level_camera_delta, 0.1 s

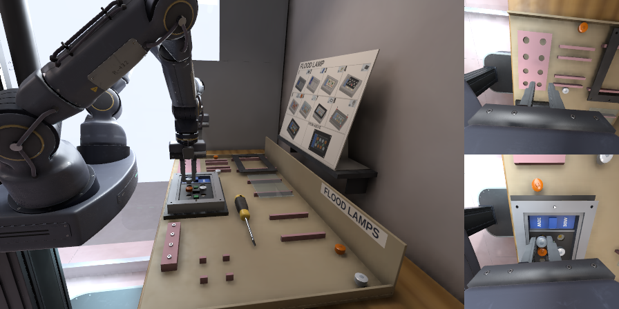R -136 303 706, 0 100 -1, 97 0 24, 21. L -145 246 913, 0 100 0, 99 0 15, 26. Base. Camera 365, 1 30 95, 100 -2 0

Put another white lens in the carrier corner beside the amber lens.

R500504500500500500497 L500500500500500500500
